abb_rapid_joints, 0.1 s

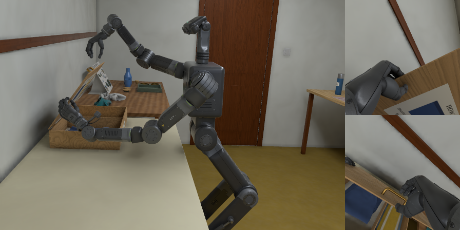R joints 101 37 -52 75 63 -103 28, 569 -271 1276, -1 0 -100, 100 0 -1, 30, tips 15 24 124, 21 69 125, 4 69 125, -13 70 122, -28 72 109. L joints 41 -10 -2 47 143 -45 -62, 660 -4 1068, 26 -89 37, -78 -42 -46, 9, tips 16 -35 122, 21 -58 124, 4 -61 124, -13 -59 122, -27 -64 109. Torso joints 326. Base. Camera 274 1748 1447, -8 -97 -24, -100 7 5
T_ROB_R: MoveAbsJ [100.8,36.7,-52.3,74.8,63.2,-103.0,27.8], vmax, fine, tool0;
T_ROB_R: g_MoveTo 29.8;
T_ROB_R: Set_thumb [15.1,24.5,124.2];
T_ROB_R: Set_index [21.2,69.2,125.4];
T_ROB_R: Set_middle [3.8,69.4,125.2];
T_ROB_R: Set_ring [-12.7,70.3,121.9];
T_ROB_R: Set_little [-27.6,71.7,109.2];
T_ROB_L: MoveAbsJ [40.9,-9.6,-1.8,47.0,143.1,-45.3,-61.7], vmax, fine, tool0;
T_ROB_L: g_MoveTo 9.1;
T_ROB_L: Set_thumb [15.7,-35.4,122.5];
T_ROB_L: Set_index [21.1,-57.7,123.9];
T_ROB_L: Set_middle [4.0,-61.1,124.1];
T_ROB_L: Set_ring [-12.6,-58.9,121.8];
T_ROB_L: Set_little [-27.2,-64.2,109.0];
Set_torso [325.7];
Set_base [0.0,0.0,0.0];

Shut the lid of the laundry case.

T_ROB_R: MoveAbsJ [101.5,32.7,-53.7,65.2,62.3,-101.5,23.6], vmax, fine, tool0;
T_ROB_R: g_MoveTo 29.9;
T_ROB_R: Set_thumb [15.2,24.4,124.2];
T_ROB_R: Set_index [21.1,68.4,125.6];
T_ROB_R: Set_middle [3.8,69.8,125.0];
T_ROB_R: Set_little [-27.5,71.5,109.1];
T_ROB_L: MoveAbsJ [41.0,-9.6,-1.8,46.9,143.2,-45.2,-61.7], vmax, fine, tool0;
T_ROB_L: g_MoveTo 0.0;
T_ROB_L: Set_thumb [16.3,-39.9,121.7];
T_ROB_L: Set_index [21.0,-57.6,123.8];
T_ROB_L: Set_middle [4.0,-61.2,124.0];
T_ROB_L: Set_ring [-12.5,-57.9,121.4];
T_ROB_L: Set_little [-27.2,-64.3,109.0];
